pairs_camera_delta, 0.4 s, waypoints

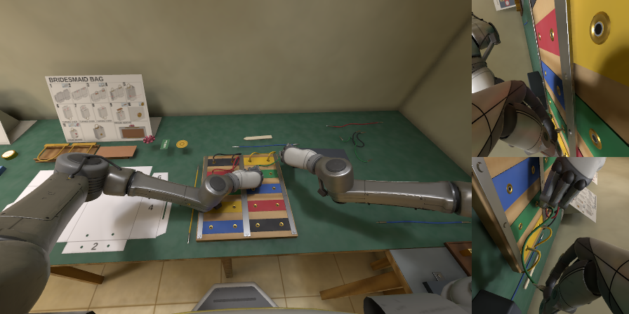R 219 -21 718, 21 -32 92, -97 -18 16, 0, tips 18 44 123, 20 59 124, 7 49 67, -11 47 60. L 64 57 729, 13 -34 93, -99 -11 9, 0, tips 18 -44 123, 19 -59 124, 7 -49 68, -11 -46 60. Base. Head -2 49. Camera 628, 0 -66 -75

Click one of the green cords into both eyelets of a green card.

R: position x=+0 y=+0 z=+0 thumb thumb_x=+1 thumb_y=+10 thumb_z=-4 index index_x=+1 index_y=-9 index_z=-5 middle middle_x=+0 middle_y=+0 middle_z=+0 ring ring_x=+0 ring_y=+0 ring_z=+0 | L: position x=+0 y=+8 z=+9 rotation rx=-0.1 ry=-0.1 rz=+0.0 thumb thumb_x=+4 thumb_y=-30 thumb_z=-19 index index_x=+6 index_y=+27 index_z=-20 middle middle_x=+0 middle_y=+0 middle_z=+0 ring ring_x=+0 ring_y=+0 ring_z=+0 | base forward=+0 left=+0 turn_left=+0.0
